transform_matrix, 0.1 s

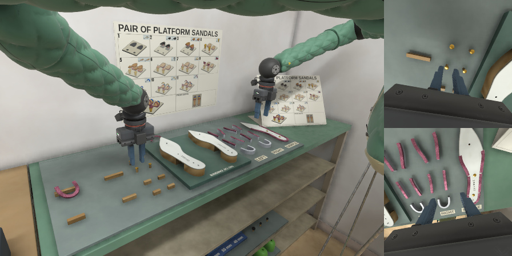R 570 -327 131, 0 1 -100, -19 -98 -1, 58. L 733 247 55, 0 0 -100, -20 -98 0, 23. Camera 171 621 441, 61 -70 -37, -74 -67 4
right matrix: 0.982 -0.190 -0.001 0.570 -0.190 -0.982 0.006 -0.327 -0.002 -0.006 -1.000 0.131; gripper: 0.058
left matrix: 0.981 -0.195 0.003 0.733 -0.195 -0.981 0.003 0.247 0.003 -0.004 -1.000 0.055; gripper: 0.023

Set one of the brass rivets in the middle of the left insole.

right matrix: 0.982 -0.189 -0.001 0.570 -0.189 -0.982 0.007 -0.325 -0.002 -0.006 -1.000 0.131
left matrix: 0.981 -0.194 0.003 0.734 -0.194 -0.981 0.003 0.250 0.002 -0.004 -1.000 0.054
